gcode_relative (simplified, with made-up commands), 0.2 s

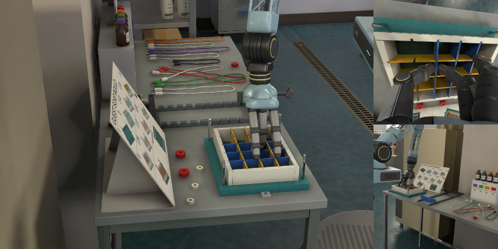R 503 339 949, -3 16 -99, -20 97 16, 3, tips 0 -14 175, 30 95 176, 0 12 178, -30 95 176. Base. Camera 571 1829 1736, 9 -89 -44, -100 -9 -2

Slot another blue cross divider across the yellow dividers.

G91 G1 X0.1 Y0.1 Z8.1 A0.0 B0.0 C0.0 S7.5
M100 (thumb) 0.0 -0.9 -0.3
